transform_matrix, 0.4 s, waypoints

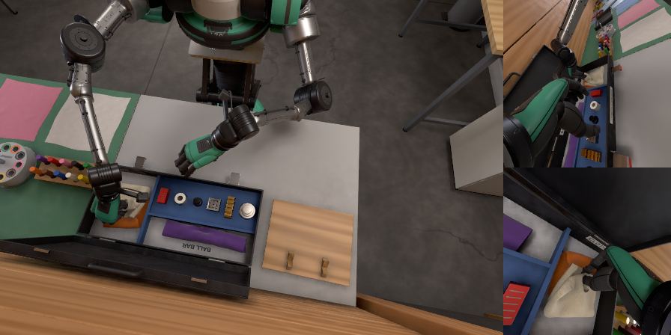R 680 -232 864, -26 -10 -96, 93 -29 -22, 0, tips 16 41 125, 18 53 126, 6 45 62, -10 43 56, -22 42 51. L 533 9 999, 6 -13 -99, -39 91 -15, 69, tips 15 -5 125, 21 -89 126, 4 -89 125, -13 -90 122, -28 -92 108. Base. Camera 789 183 1687, -35 -3 -94, -12 99 1
right matrix: 0.251 0.932 -0.263 0.680 0.953 -0.286 -0.102 -0.232 -0.170 -0.225 -0.959 0.864; gripper: 0.000; thumb: 0.016 0.041 0.125; index: 0.018 0.053 0.126; middle: 0.006 0.045 0.062; ring: -0.010 0.043 0.056; little: -0.022 0.042 0.051
left matrix: -0.919 -0.388 0.064 0.533 -0.393 0.910 -0.133 0.009 -0.007 -0.148 -0.989 0.999; gripper: 0.069; thumb: 0.015 -0.005 0.125; index: 0.021 -0.089 0.126; middle: 0.004 -0.089 0.125; ring: -0.013 -0.090 0.122; little: -0.028 -0.092 0.108
base: 0.000 0.000 0.000

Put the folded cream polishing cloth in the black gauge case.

right matrix: 0.499 0.850 -0.166 0.680 0.859 -0.511 -0.033 -0.236 -0.113 -0.127 -0.986 0.863; thumb: 0.016 0.056 0.119; index: 0.019 0.038 0.120; middle: 0.006 0.045 0.063; ring: -0.010 0.044 0.056; little: -0.021 0.041 0.051
left matrix: -0.919 -0.388 0.064 0.533 -0.394 0.910 -0.133 0.009 -0.007 -0.147 -0.989 0.999; gripper: 0.070; middle: 0.004 -0.090 0.125; little: -0.028 -0.092 0.109
